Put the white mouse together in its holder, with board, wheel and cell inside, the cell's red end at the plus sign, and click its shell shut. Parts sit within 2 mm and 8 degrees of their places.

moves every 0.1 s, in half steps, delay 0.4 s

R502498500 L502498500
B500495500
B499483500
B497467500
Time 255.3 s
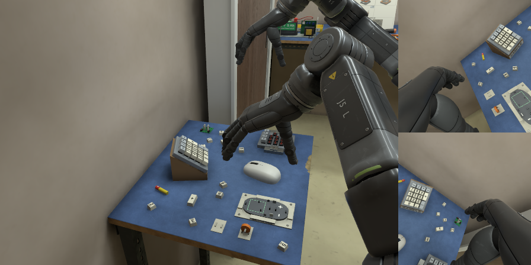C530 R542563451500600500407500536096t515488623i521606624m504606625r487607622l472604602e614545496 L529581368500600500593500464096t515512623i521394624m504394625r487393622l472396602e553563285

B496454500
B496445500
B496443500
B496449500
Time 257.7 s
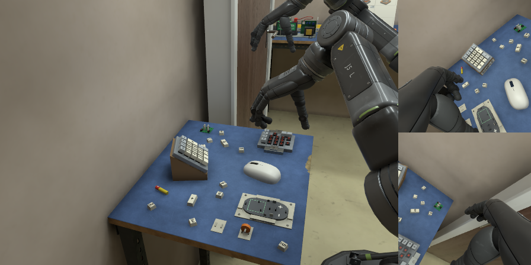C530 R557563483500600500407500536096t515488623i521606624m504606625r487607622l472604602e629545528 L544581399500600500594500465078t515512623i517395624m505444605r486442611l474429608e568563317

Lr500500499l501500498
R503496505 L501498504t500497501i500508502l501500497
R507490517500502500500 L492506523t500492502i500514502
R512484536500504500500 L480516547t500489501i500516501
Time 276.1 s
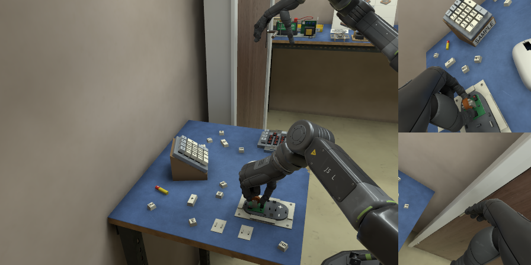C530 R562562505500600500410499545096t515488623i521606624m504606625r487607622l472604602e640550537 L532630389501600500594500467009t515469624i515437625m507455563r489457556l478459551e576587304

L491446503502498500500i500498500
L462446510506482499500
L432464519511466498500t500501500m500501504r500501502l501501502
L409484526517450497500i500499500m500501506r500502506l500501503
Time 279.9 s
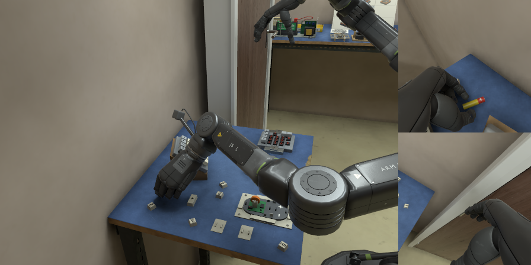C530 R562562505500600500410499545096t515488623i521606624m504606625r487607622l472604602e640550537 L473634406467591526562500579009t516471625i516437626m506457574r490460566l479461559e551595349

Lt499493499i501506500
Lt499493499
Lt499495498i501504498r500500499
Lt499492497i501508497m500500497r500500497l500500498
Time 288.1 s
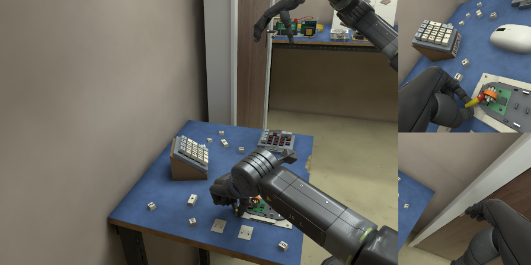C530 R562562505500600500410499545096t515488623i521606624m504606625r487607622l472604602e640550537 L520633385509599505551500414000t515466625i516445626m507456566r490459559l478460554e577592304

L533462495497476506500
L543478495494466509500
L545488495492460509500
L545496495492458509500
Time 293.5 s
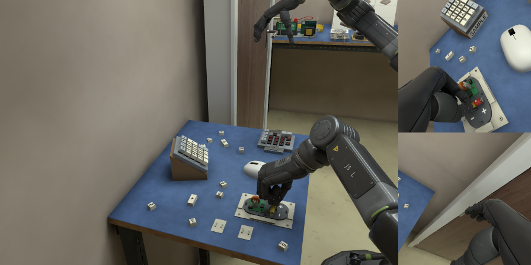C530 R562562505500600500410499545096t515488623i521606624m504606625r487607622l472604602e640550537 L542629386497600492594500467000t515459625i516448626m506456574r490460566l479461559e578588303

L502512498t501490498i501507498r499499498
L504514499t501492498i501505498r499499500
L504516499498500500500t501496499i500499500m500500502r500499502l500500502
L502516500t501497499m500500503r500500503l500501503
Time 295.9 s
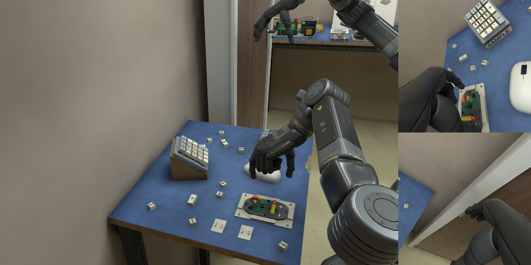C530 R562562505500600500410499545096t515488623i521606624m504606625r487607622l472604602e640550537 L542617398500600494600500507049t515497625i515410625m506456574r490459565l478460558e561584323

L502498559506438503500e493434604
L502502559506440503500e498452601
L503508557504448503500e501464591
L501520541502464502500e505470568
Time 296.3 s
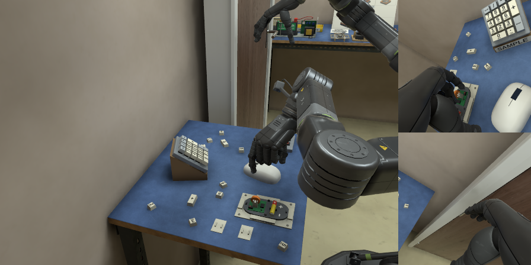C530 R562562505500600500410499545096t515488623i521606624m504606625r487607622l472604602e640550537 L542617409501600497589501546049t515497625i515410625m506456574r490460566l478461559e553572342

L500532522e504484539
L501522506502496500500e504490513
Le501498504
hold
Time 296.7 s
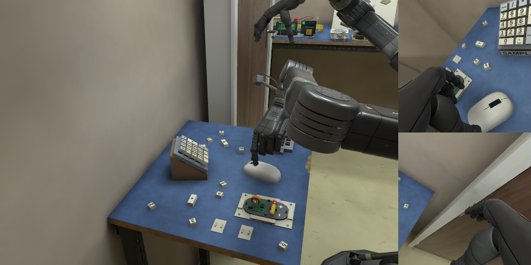C530 R562562505499600500410499545096t515488623i521606624m504606625r487607622l472604602e640549537 L542618421500600499564501577049t515497625i515410625m506456574r490460566l478461559e553560362

hold
hold
hold
hold
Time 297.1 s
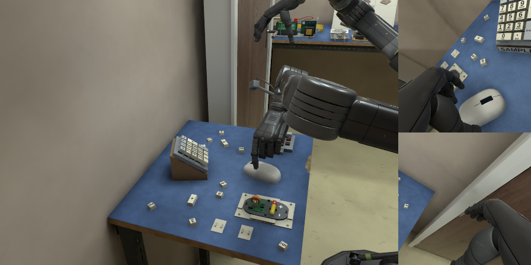C530 R562562505499600500410499545096t515488623i521606624m504606625r487607622l472604602e640550537 L542622422500600500561500579049t515497625i515410625m506456574r490460566l478461559e554558367

L501498496
hold
L501500496
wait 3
L500514498e501496504
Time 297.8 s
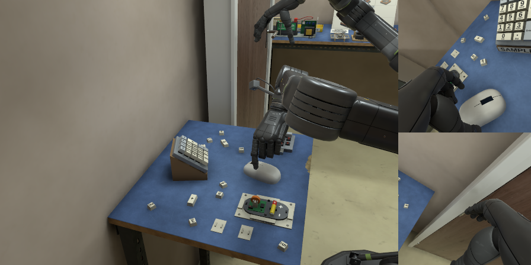C530 R562562505499600500410499545096t515488623i521606624m504606625r487607622l472604602e640550537 L542622422500600500561500579049t515497625i515410625m506456574r490460566l478461559e554558367

L500530498e504490511
L502540498e506486515
L502540498e505490519
L500532498e502498514
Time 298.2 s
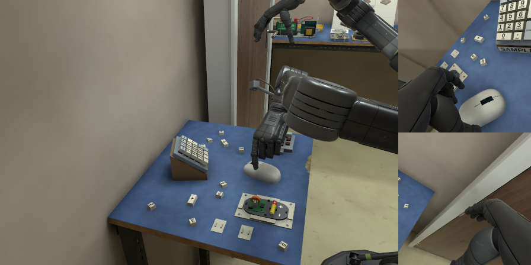C530 R562562505500600500410499545096t515488623i521606624m504606625r487607622l472604602e640550537 L542623422500600500561500579049t515497625i515410625m506456574r490460566l478461559e554558367

L500524498
L503514496
L500504498
hold
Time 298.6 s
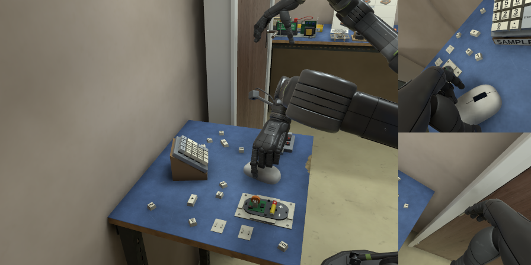C530 R562562506500600500411500545096t515488623i521606624m504606625r487607622l472604602e640550537 L542631422500600500561500579049t515497625i515410625m506456574r490460566l478461559e554556369

hold
L502498498
Lt500496500i500506500
hold
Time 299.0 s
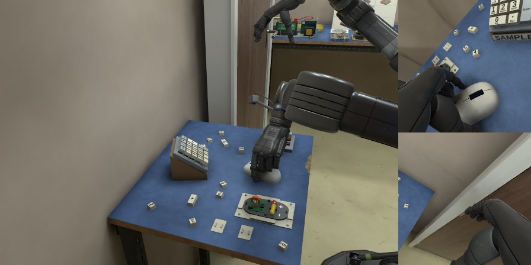C530 R562562505499600500410499545096t515488623i521606624m504606625r487607622l472604602e640550537 L542634422500600500561500579049t515497625i515410625m506456574r490460566l478461559e554557370

Li500506500
Lt500497500i500506500
Lt500497500i500505500
Lt500497500i500505500
Lt500497500i500505500
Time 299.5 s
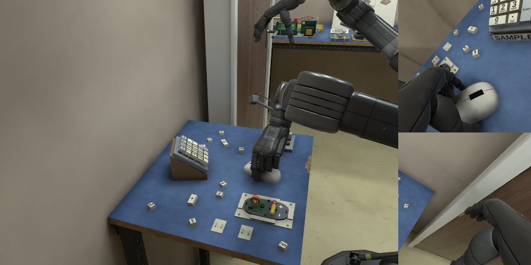C530 R562562505500600500410499545096t515488623i521606624m504606625r487607622l472604602e640550537 L542634422500600500561500579044t515494625i515415625m506456574r490460566l478461559e554557370

Lt500501500i501500500
Lt501497500i501503500l501500500
Lt501492499i501508499m500500497r500500498l501500498
Lt501488500i501511499r500500497
Lm500500497l501500497
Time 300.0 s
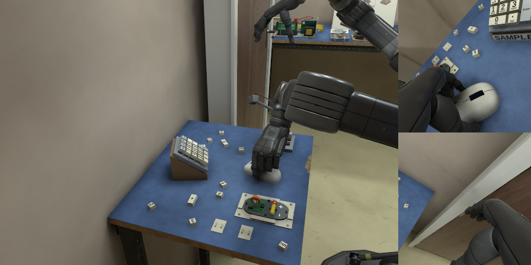C530 R562562505500600500410499545096t515488623i521606624m504606625r487607622l472604602e640550537 L542634422500600500561500579038t515491625i515421625m506456574r490460566l478461559e554557370

Lt500488499i501512498m500500497r500500497
Lt500488499m500500497r500500497l501500498
Lm500500497l500500498
Lm500500497r500500497l500500498
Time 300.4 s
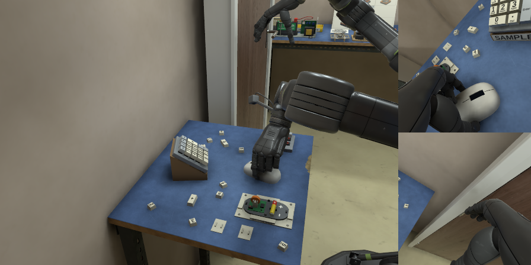C530 R562562505500600500410499545096t515488623i521606624m504606625r487607622l472604602e640550537 L542634422500600500561500579036t515490624i515422625m506456572r490460564l479461558e554557370

hold
L500494498m500500497r499499497l500499498
L501474496
L501452492e510472487
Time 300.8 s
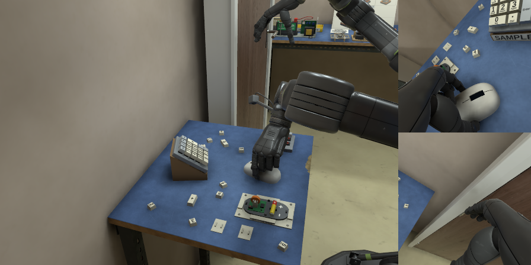C530 R562562505500600500410499545096t515488623i521606624m504606625r487607622l472604602e640550537 L542634422500600500561500579035t515490625i516423625m506456567r491460560l479461554e554557370

L499436469500496500500t501488499m500499498r500499499l500499499e521446471
L496438440500488500500e525444449
L493452410500478500500e519464422
L492476391500470500500r500499499l500499499e513490409
L490492389500468500500e511504409
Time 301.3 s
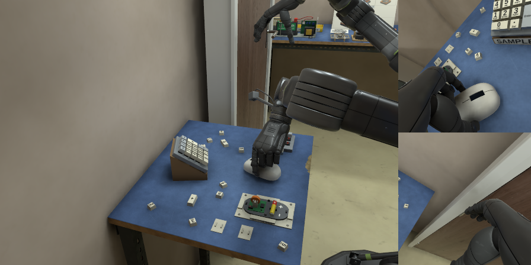C530 R562562506500600500411500545096t515488623i521606624m504606625r487607622l472604602e640550537 L542629422500600500561500579035t515490625i516423625m506456565r490459557l479460552e555554369

L490504399500472500500e511512421
L492512416498478500500e509516435
L495520432498484500500e508514451
L499530457
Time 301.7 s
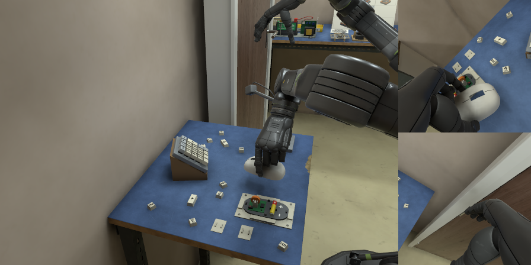C530 R562562506499600500410499545096t515488623i521606624m504606625r487607622l472604602e640550537 L540620406500600500550500587036t515490625i516423625m506455563r490458557l478459552e559547355

L501532480500496500500
L501522494
hold
hold
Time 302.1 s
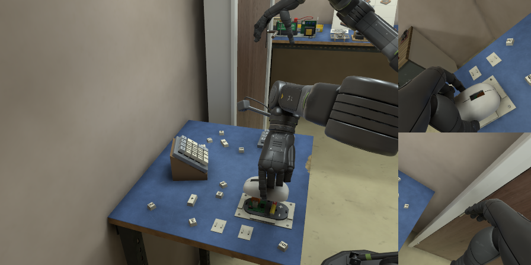C530 R562562505499600500410499545096t515488623i521606624m504606625r487607622l472604602e640550537 L538622388500600500535500594036t515489625i516423625m506455563r490458556l478458551e561549340

L504498501
hold
hold
L504500501500500502500
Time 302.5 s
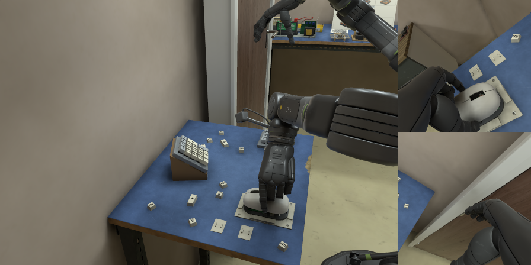C530 R562562505500600500411500545096t515488623i521606624m504606625r487607622l472604602e640550537 L538627386500600500533500594036t515490625i515423625m506455563r490458556l478458551e561552339

L504504503
L504508501
L502510500
L502510498
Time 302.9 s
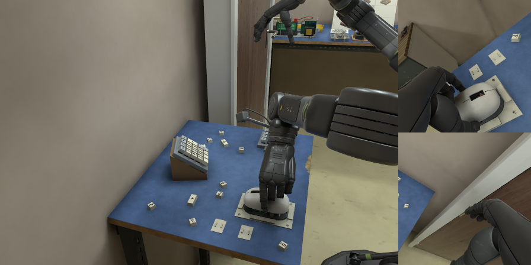C530 R562562505500600500410499545096t515488623i521606624m504606625r487607622l472604602e640550537 L538627386500600500534500594036t515490625i515423625m506455563r490458556l478458551e561552339

L502510498
L502508498
L502508498
hold
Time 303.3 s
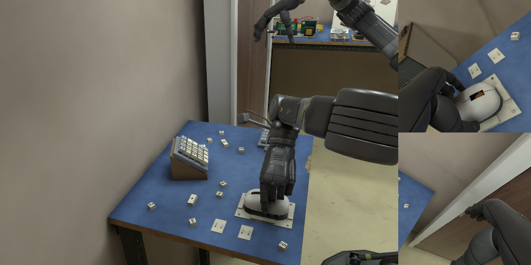C530 R562562505500600500410499545096t515488623i521606624m504606625r487607622l472604602e640550537 L539629386499600500534501594036t515490625i515423625m506455563r490458556l478458551e560552340

hold
hold
hold
Lt500493500i500507500
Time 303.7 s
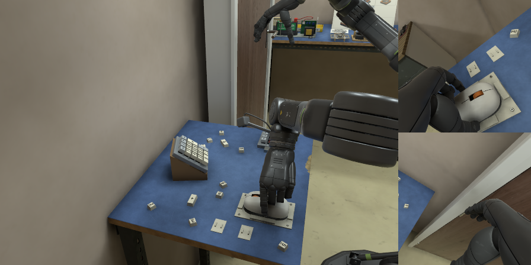C530 R562562505500600500410499545096t515488623i521606624m504606625r487607622l472604602e640550537 L539631386499600500534501594036t515490625i515423625m506455563r490458556l478458551e559553340

L500496500t500499500i500501500
L502494500t500501500i500499500
L502490500t500501500i500499500
L502482498t500502500i500498500
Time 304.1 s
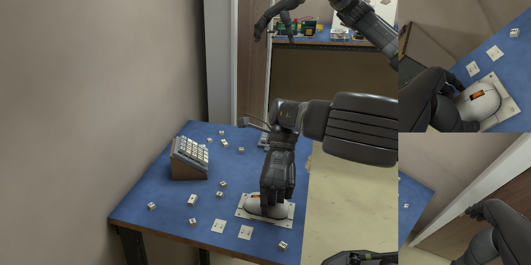C530 R562562505500600500410499545096t515488623i521606624m504606625r487607622l472604602e640550537 L539631386499600500534501594037t515490624i515423625m506455563r490458556l478458551e559553340

L502474498t500503500i500498500
L502480498t500503500i500497500
Lt500501500i500496500m500501505r500500503l501502502
Lt500498500m500502507r500501504l500501503
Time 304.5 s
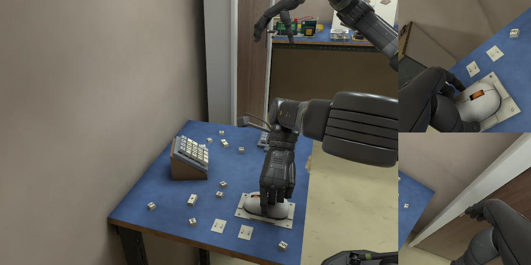C530 R562562505500600500410499545096t515488623i521606624m504606625r487607622l472604602e640550537 L539631386499600500534501594039t515492625i515421625m506455563r490458556l478458551e559553340

Lm500502508r500502507l501502506
Li500499500m500500506l500501503
Li500499500m500499504r500501504l501502503
L502496500t500498500i500503500m500499503r500500503l500501504
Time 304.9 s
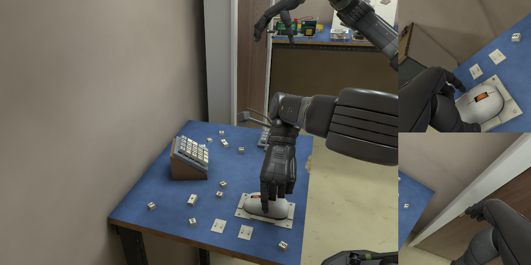C530 R562562505499600500410499545096t515488623i521606624m504606625r487607622l472604602e640550537 L539627386499600500534501594043t515494625i515417625m506456564r490458557l478458551e560552339

L500488502t500496500i500505500
L499478504i500505500
L500474502t500496500i500505500
L502478500t500496500i500505500
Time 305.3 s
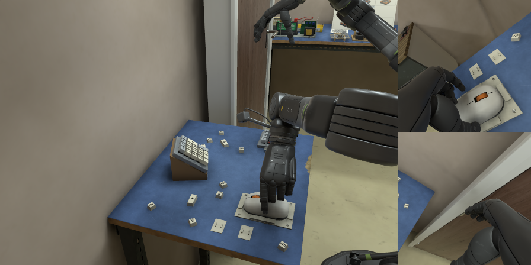C530 R562562505500600500410499545096t515488623i521606624m504606625r487607622l472604602e640550537 L539627386499600500534501594041t515492625i515415625m506457573r490460563l478461556e560552339

L502484498i500505500
L500488498t500496500i500505500
Lt500496500i500505500
Lt500496500i500505500
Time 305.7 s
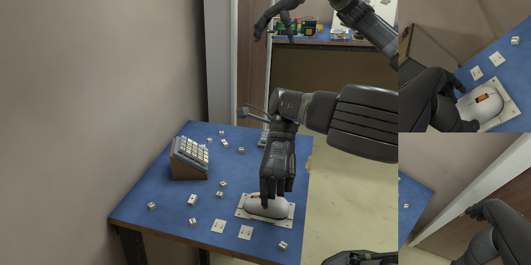C530 R562562505500600500410499545096t515488623i521606624m504606625r487607622l472604602e640550537 L538624387499600500534501594035t515488625i515421625m506456575r490460566l478461560e561551339

Lt500495500i500505500
Lt500495500i500505500
L502500500t500495500i500505500
Lt500495500i500505500
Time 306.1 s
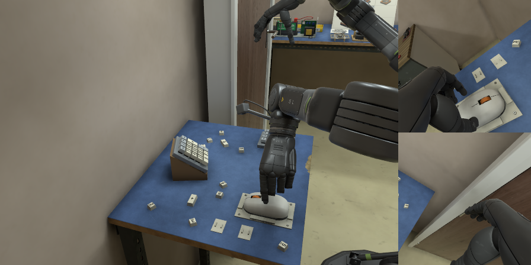C530 R562562505500600500410499545096t515488623i521606624m504606625r487607622l472604602e640550537 L538622387499600500534500594027t515484625i515427625m506456575r490460566l478461560e561550339

L502502500t500495500i500505500
L502502498t499495500i500505500
L502502498t499495500i500505500
L502502498t500495500i501505500
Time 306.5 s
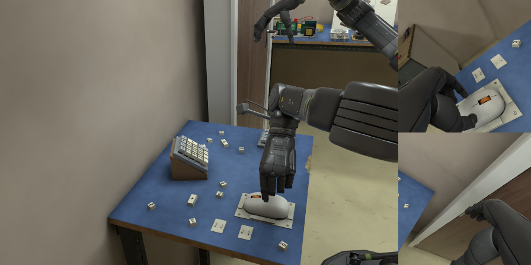C530 R562562505500600500410499545096t515488623i521606624m504606625r487607622l472604602e640550537 L538622387499600500534501594019t515478625i515433625m506456575r490460566l478461560e561550339

Lt500495500i500505500
L502502500t500494500i500505500
L502502500t500495500i500505500
L502504498t500494500i501506500
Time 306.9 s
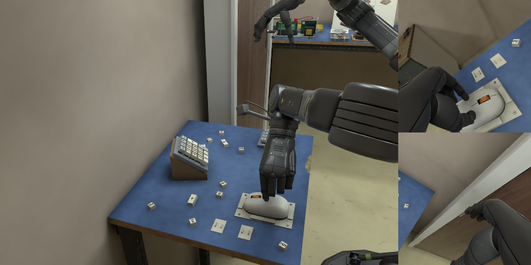C530 R562562505500600500410499545096t515488623i521606624m504606625r487607622l472604602e640550537 L538623387499600500534501594010t515472625i515439626m506456575r490460566l478461560e561550339

L502506498t500494500
L502508498t500494500
L502510500t500494499
L500514498t501492497i501508497m500500499l501500499
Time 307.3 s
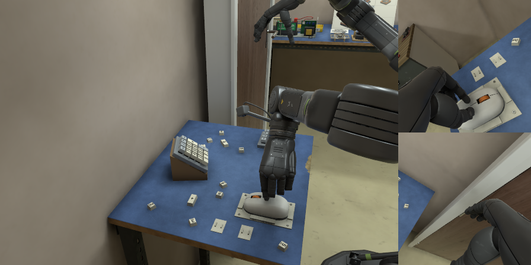C530 R562562505500600500410499545096t515488623i521606624m504606625r487607622l472604602e640550537 L538624387499600500534501594000t515466625i516445626m506456575r490460566l478461560e561551339

L501518496t501486495i502515495m500500497r500500497l501500497
L501522496t502481493i503520492
L502526498500502498500t502481493m500500497r500500497l501500497
L503528496i503518492m500500497r500500497l501500497e495508507
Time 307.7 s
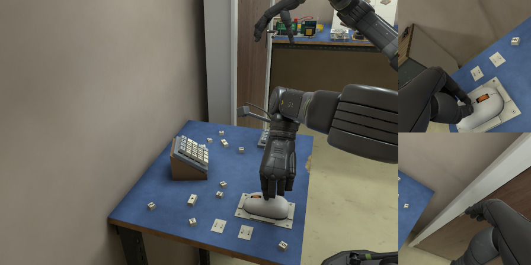C530 R562562505499600500410499545096t515488623i521606624m504606625r487607622l472604602e640550537 L538624387499600500534500594000t515461625i517447626m506456575r490460566l478461560e561551339

Lt501491497i499507497m500500497e497502506
L501526496500500498500t501489497i499509497m500500497r500499498l500499498
Lt503482493i502517492m500500497r500499498
Lt504481493i503518492m500500497r500499498l500499498
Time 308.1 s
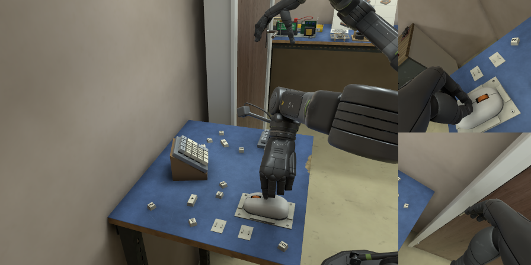C530 R562562506499600500411499545096t515488623i521606624m504606625r487607622l472604602e640550537 L539625387498600500534501594000t515460624i519451625m506456571r490460563l479461557e561551339

Lm500500497r499499497
L503512494t503486495i502514494m500500499r499500499
L503486494t502504499i499495500m500500503r500500502l500500502
L505450495t502524500i498473501m500501507r500501507l500501503
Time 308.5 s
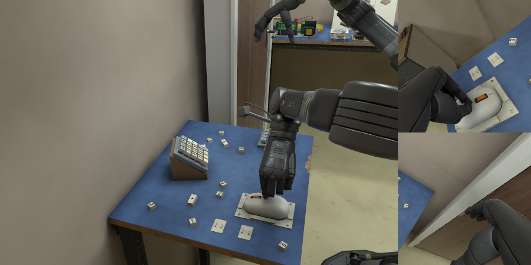C530 R562562506499600500410499545096t515488623i521606624m504606625r487607622l472604602e640550537 L538625387498600501535500594000t513459624i517450625m506456568r491459560l479460554e561550339

L507410495t501530500i498466500m500501507e526460488
L525404494500500500500m500500506l500500502e538442490
L546426489t500513500m500500502r500500502l500500502e538448488
L557456487m500499501r500500502e529466484
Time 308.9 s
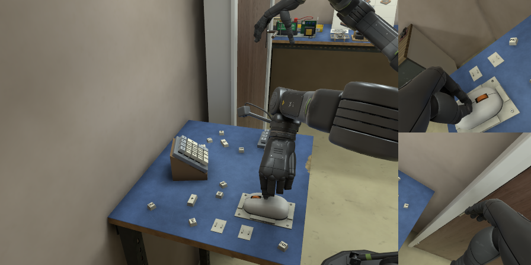C530 R562562506500600500411500545096t515488623i521606624m504606625r487607622l472604602e640550537 L538624387499600500535500594000t514460624i517450625m506456566r490459559l479460553e561550339

L553482486498502498500l500500502e519484485
L538496490
Ll501500502
hold
